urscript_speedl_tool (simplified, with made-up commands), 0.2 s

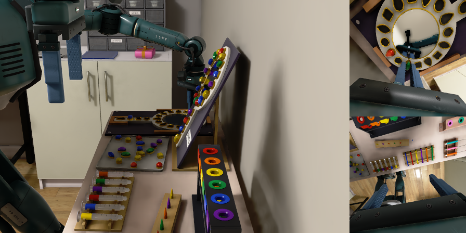R -162 169 591, 0 100 0, 1 0 -100, 110. L 67 456 1285, 0 100 0, -73 0 69, 13. Base. Camera 1290, 0 35 94, 100 -1 0

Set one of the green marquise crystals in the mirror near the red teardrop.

right: speedl(in_tool([0.000, 0.000, 0.000, 0.00, 0.00, 0.00]), a=5)
right: rq_move(0)
left: speedl(in_tool([0.000, 0.000, 0.003, 0.00, 0.00, 0.00]), a=5)
left: rq_move(193)
set_base([0.000, 0.000, 0.00])
